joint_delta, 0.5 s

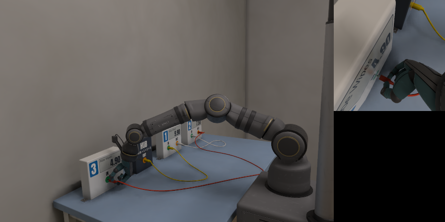R joints -5 61 36 59 142 -51 -32, 633 258 39, 40 67 -63, -4 -67 -74, 3, tips 16 27 91, 16 47 92, 5 38 55. Torso joints 538. Base. Camera -90 924 489, 56 -81 -18, -83 -56 -5

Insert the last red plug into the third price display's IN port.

R483538502424503465483498t501512495i502489494m500500500 B500500500
